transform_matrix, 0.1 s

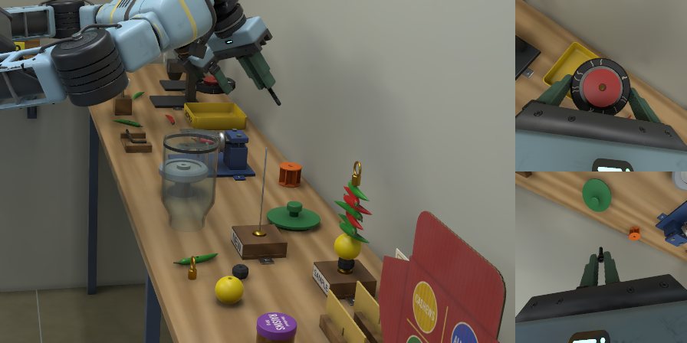R 666 -266 266, 58 0 -82, -49 80 -34, 12. L 708 275 122, 59 23 -77, 37 -93 1, 99. Base. Camera 189 -1761 643, 29 90 -33, 96 -28 8
right matrix: -0.655 -0.485 0.579 0.666 -0.594 0.804 0.001 -0.266 -0.466 -0.343 -0.815 0.266; gripper: 0.012
left matrix: 0.716 0.371 0.591 0.708 0.294 -0.928 0.227 0.275 0.633 0.012 -0.774 0.122; gripper: 0.099
base: 0.000 0.000 0.000

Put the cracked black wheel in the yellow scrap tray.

right matrix: -0.656 -0.485 0.578 0.666 -0.594 0.804 0.001 -0.267 -0.466 -0.342 -0.816 0.265; gripper: 0.009
left matrix: 0.629 0.578 0.520 0.724 0.451 -0.816 0.362 0.311 0.633 0.007 -0.774 0.105; gripper: 0.089
